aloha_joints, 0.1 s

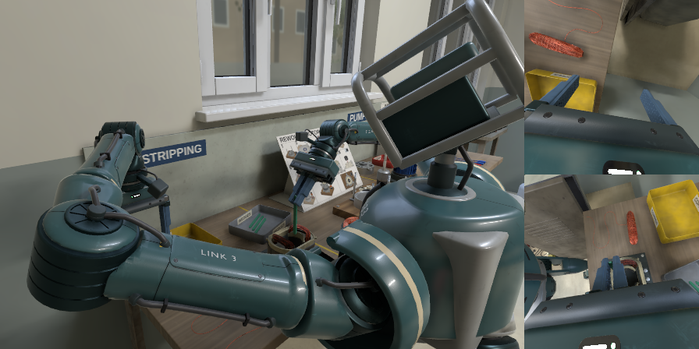R joints 112 47 -89 123 -58 54 -17, 343 -15 207, 1 69 -73, 100 1 2, 7. L joints 133 58 -118 94 112 -98 32, 449 342 189, 0 0 -100, 0 100 0, 110. Torso joints 259. Base. Camera -125 542 521, 69 -65 -32, -69 -73 0
[2.318, 1.013, -2.064, 1.641, 1.954, -1.706, 0.559, 1.00, 1.952, 0.826, -1.549, 2.150, -1.005, 0.942, -0.290, 0.06, 0.259, 0.000, 0.000, 0.000]

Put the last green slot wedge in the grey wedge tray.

[2.318, 1.013, -2.064, 1.640, 1.954, -1.707, 0.558, 1.00, 2.041, 0.702, -1.575, 1.972, -0.976, 1.162, -0.377, 0.00, 0.259, 0.000, 0.000, 0.000]
